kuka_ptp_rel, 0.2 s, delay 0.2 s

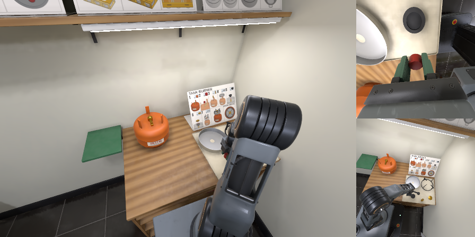R joints 42 18 125 0 36 46, 330 -241 127, 0 0 -100, -100 -4 0, 29. Torso joints 495. Base. Camera 20 141 751, 72 -23 -66, -31 -95 0

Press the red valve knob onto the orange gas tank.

GRIP(17.2)
SET_torso({t1 17.2})
